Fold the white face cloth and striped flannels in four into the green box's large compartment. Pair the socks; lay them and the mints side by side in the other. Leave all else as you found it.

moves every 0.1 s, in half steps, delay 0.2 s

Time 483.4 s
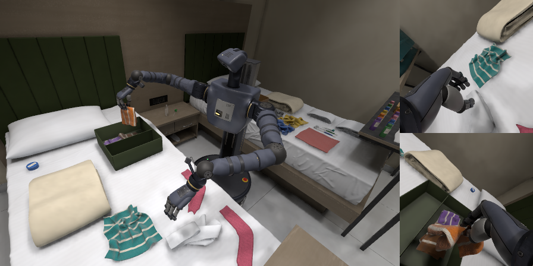C534 R387642527498600498424497435000t505534623i521545624m504552628r487549623l473549610e447616610 L486671368494600497585507552031t515476625i521430625m504430625r488429621l473427609e587620404

R503540500 L484522494502494499500
R503540500 L483518497502494499500
R503540500 L485518496
R503540500 L484520494499496498500
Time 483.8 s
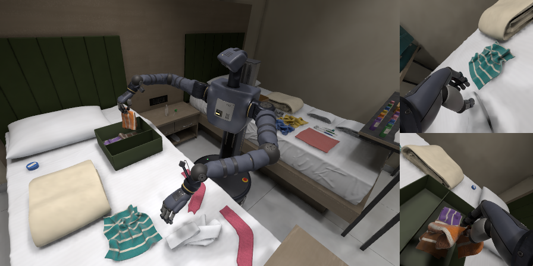C534 R386651529498600498424497436000t505534623i521544624m504552628r487549623l473549610e449616612 L481676367496600497582505557031t515476625i521430625m504430625r488429621l473427609e581621405

R502540503 L484522494499494498500
R502540503 L482520495502494499500
R501538502 L484518494502494499500
R502524499 L490510497
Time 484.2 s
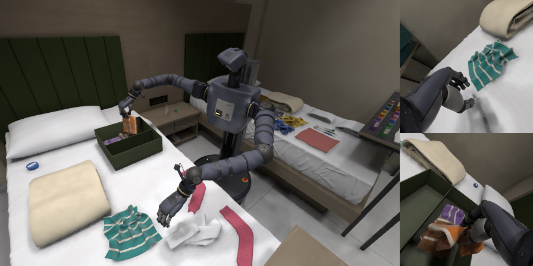C534 R387660530498600498424497436000t505534623i521544624m504552628r487549623l473549610e450616613 L478681366497600497580504560031t515476625i521430625m504430625r488429621l473427609e575623407

hold
hold
hold
hold
